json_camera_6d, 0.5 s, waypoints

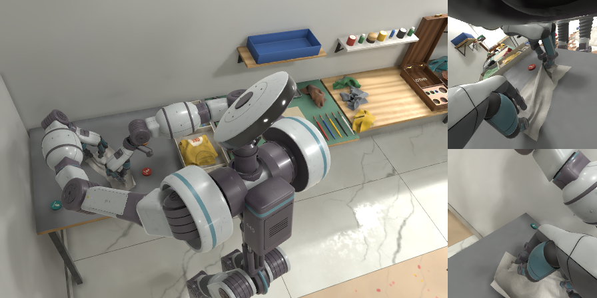R -460 121 1714, -11 61 78, -84 37 -40, 0, tips 19 49 153, 32 63 155, 6 62 153. L -603 25 1798, -7 61 79, -98 13 -18, 20, tips 21 -42 152, 31 -82 156, 5 -82 155. Base. Camera 1531, 10 -61 -78
{"right": {"position": [-0.460, 0.121, 1.714], "rotation": [0.533, 0.702, -0.472, -0.839, 0.365, -0.404], "gripper": 0.000, "thumb": [0.019, 0.049, 0.153], "index": [0.032, 0.063, 0.155], "middle": [0.006, 0.062, 0.153]}, "left": {"position": [-0.603, 0.025, 1.798], "rotation": [0.212, 0.781, -0.588, -0.975, 0.129, -0.181], "gripper": 0.020, "thumb": [0.021, -0.042, 0.152], "index": [0.031, -0.082, 0.156], "middle": [0.005, -0.082, 0.155]}, "base": [0.000, 0.000, 0.000]}

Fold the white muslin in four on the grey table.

{"right": {"position": [-0.460, 0.121, 1.714], "rotation": [0.533, 0.702, -0.472, -0.839, 0.365, -0.404], "gripper": 0.000, "thumb": [0.026, 0.080, 0.139], "index": [0.028, 0.041, 0.145], "middle": [0.007, 0.054, 0.149]}, "left": {"position": [-0.605, 0.029, 1.798], "rotation": [0.158, 0.784, -0.600, -0.986, 0.095, -0.136], "gripper": 0.045, "thumb": [0.022, -0.025, 0.154], "index": [0.031, -0.092, 0.155], "middle": [0.006, -0.091, 0.155]}, "base": [0.000, 0.000, 0.000]}
